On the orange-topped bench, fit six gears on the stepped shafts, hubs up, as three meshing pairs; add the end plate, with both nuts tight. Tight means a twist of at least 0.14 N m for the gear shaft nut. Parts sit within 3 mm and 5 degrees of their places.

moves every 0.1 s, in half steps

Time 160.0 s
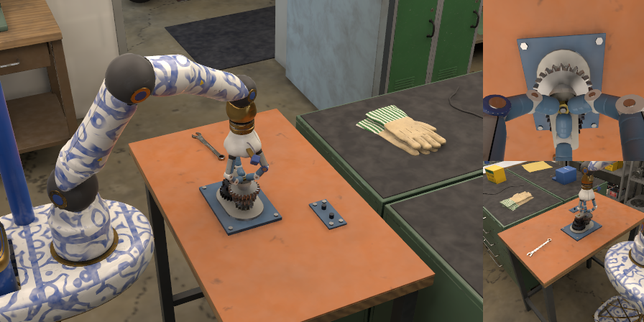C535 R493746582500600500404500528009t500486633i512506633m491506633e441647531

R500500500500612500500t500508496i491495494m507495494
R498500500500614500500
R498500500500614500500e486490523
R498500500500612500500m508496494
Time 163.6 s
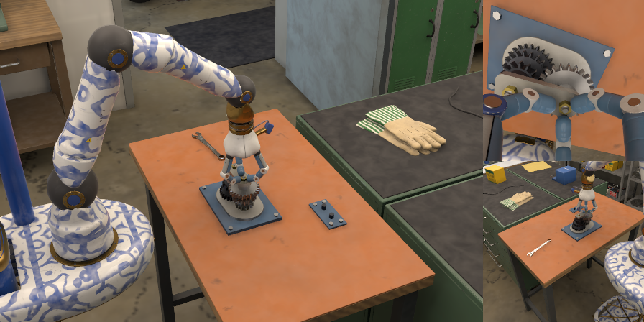C535 R493746582500600500528500404019t500482633i516509633m486508632e430642552

R502500500500392500500i500501500e510502483
R500500500498392500500i499500500m499501501
R500498498500392500500
R500498500500392502500
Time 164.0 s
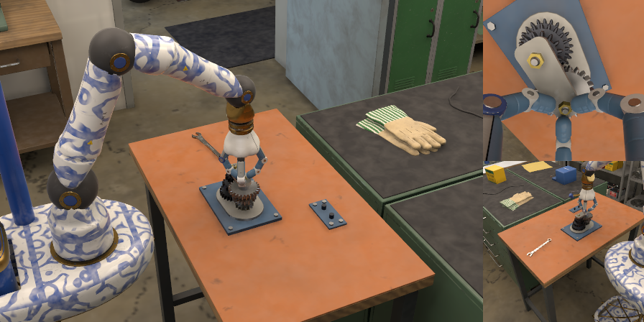C535 R493746582500600500588500452019t500482633i515509633m485509632e431642549

R500500500498392502500
R500500502498392500500m499500500
R500500502500392500500
R500500500500392500500
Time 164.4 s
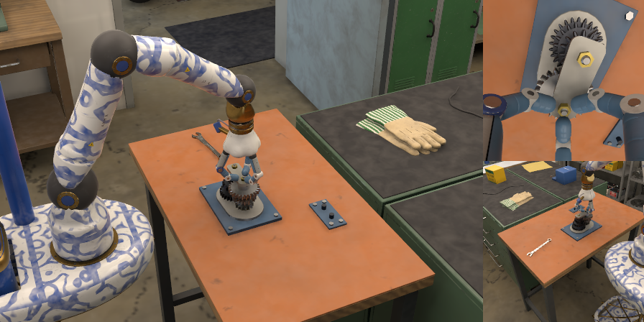C535 R493746582500600500596500529020t500482633i515509633m485509633e432642547

R500500500500392500500e510504481
R500500500500392502500
R502500498498392502500
R500500500498394500500
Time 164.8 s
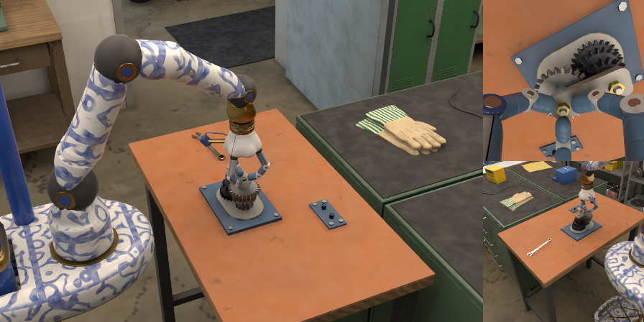C535 R494746582500600500546500589020t500482633i515509633m484509633e434643543

R500500500500394500500
R500500500500392500500
R500500500500392500500
R500500500498392500500e514508475
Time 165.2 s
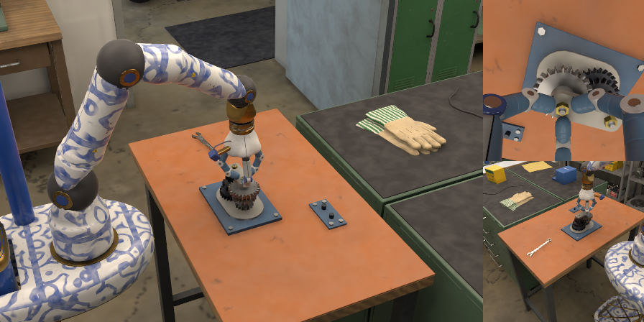C535 R493746582500600500470500595020t500482633i515509633m484509633e436644540

R500500500498400500500
R500500500500436500500
R500498500500476500500
R500498500500496500500
